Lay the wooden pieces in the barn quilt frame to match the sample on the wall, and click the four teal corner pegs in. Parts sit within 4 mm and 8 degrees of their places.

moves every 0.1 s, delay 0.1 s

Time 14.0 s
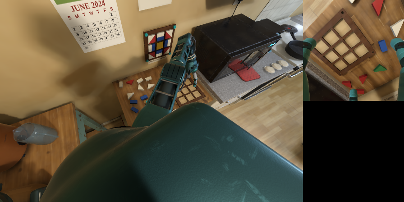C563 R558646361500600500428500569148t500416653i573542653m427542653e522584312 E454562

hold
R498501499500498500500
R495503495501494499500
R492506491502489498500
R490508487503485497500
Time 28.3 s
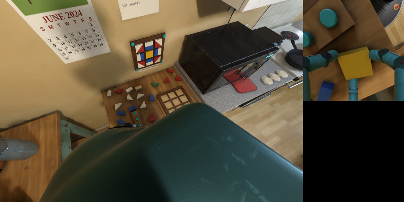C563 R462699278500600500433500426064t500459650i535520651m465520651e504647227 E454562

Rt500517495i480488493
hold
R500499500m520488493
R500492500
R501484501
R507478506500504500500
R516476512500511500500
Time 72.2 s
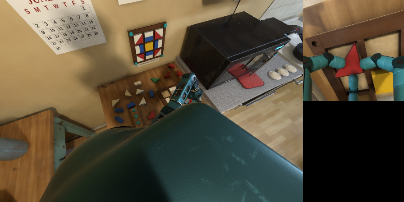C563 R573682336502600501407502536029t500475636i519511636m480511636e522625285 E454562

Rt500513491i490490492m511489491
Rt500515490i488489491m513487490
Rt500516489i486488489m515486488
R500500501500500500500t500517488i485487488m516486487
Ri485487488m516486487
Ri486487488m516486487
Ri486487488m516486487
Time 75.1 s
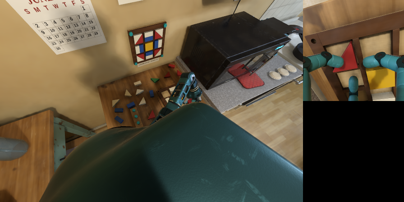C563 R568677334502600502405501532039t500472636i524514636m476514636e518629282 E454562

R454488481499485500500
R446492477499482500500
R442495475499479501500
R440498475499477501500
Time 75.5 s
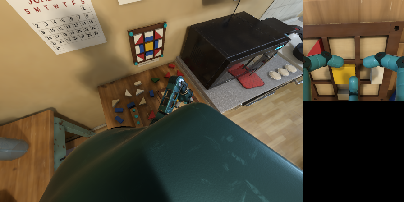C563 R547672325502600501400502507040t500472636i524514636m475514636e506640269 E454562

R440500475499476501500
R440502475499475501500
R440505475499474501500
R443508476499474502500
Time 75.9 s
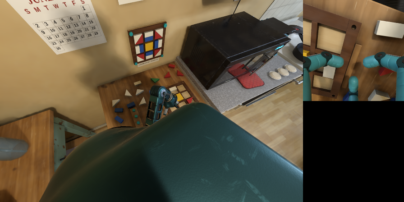C563 R519673314502600501406502467040t500472636i524514636m475514636e495647252 E454562

R448511478499475502500
R460514483499479501500
R473517489499485501500
R485514495500492501500
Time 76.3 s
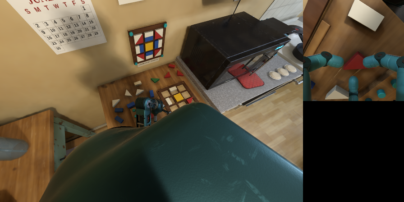C563 R504679308501600500417501444040t500472636i524514636m475514636e492648238 E454562

hold
R499502500
hold
hold
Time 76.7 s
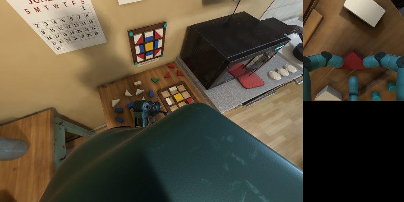C563 R504680307500600500418500443040t500472636i524514636m475514636e492648236 E454562

R500504500
R500511500
R500514500
R500511500
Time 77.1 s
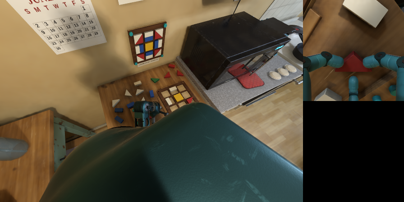C563 R504684307500600500418500443040t500472636i524514636m475514636e492648235 E454562

R500506500
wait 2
Rt500501500
Rt500505500i496498500m504498500
Rt500505500
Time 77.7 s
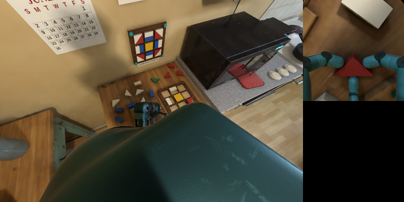C563 R504685307500600500418500443039t500472636i524514636m476514636e492648234 E454562

Rt500504500m504498500
Rt500503500i496498500m504498500
Rt500498500i500500501m501500500
Rt500504497i492495496m508495495
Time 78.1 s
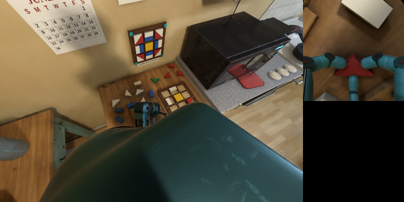C563 R504685307500600500418500443031t500476637i520512637m479512637e492648234 E454562

Rt500510493i485492489m515491489
Rt500511493i485491489m515491489
Rm515491490
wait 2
R499492500
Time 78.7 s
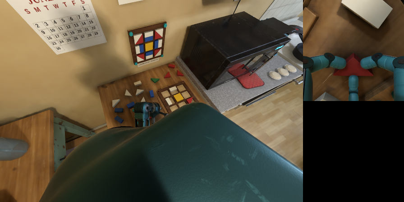C563 R504685307500600500418500443030t500476636i520512636m480512636e492648234 E454562

R500483500500501500500
R502478502500507500500
R505478502499515500500
R508482503499525501500t500511493i484491488m516491489
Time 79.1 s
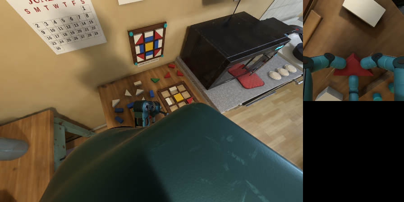C563 R504678308500600501414500448030t500476636i520512636m480512636e492648240 E454562

R512487507501532500500t500512492i483490487m517490488
R520489520506535498500t500514491i481489485m519489486
R528487534512535495500t500515490i479488484m520488485
R536486542516535494500
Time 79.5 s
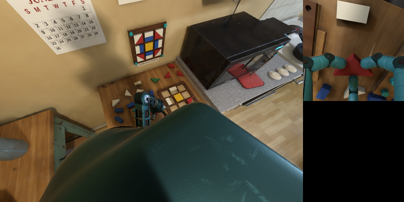C563 R511672314502600506400503492030t500476636i520512636m480512636e493646252 E454562

R541487544518534494500
R543489542520534497500
R542491539521533500500
R538493536522532503500
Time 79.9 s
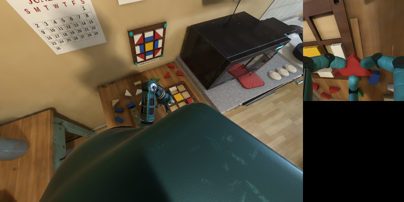C563 R528667332516595527409504542030t500476636i520512636m480512636e497642266 E454562

R534496534523531506500
R527498531524530510500
R521499528524529513500
R515499525524528515500
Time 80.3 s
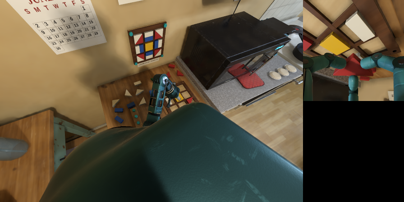C563 R541666346523584548437475574030t500476636i520511636m480512636e503638273 E454562

R510499523523528517500
R506499520521528519500
R503499517519528521500
R501499513517527523500
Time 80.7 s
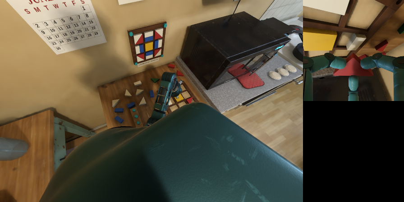C563 R545665356526573563480440578030t500476636i520511636m480512636e507637275 E454562

R500500510514528524500
R499500506512528525500i480489484m520489486
R498501503509528526500
R497502500507528527500
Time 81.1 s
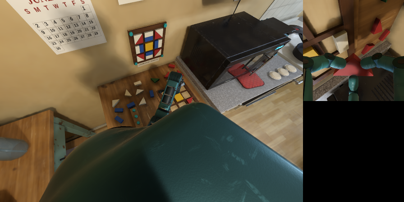C563 R545665360528570565539429559030t500477636i520511636m480512636e511635276 E454562

R496502497504529527500
R496502493501529527500
R496502489499528527500
R497502485497528527500
